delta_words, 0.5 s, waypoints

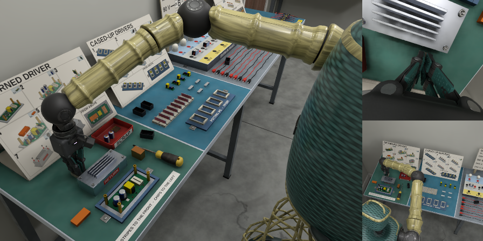R -317 688 611, 0 100 -1, -51 -1 -86, 4. Base. Camera 726, 2 62 78, 100 -3 0

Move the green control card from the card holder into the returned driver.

R right 3 up 26 away 1 close 4 B500500500
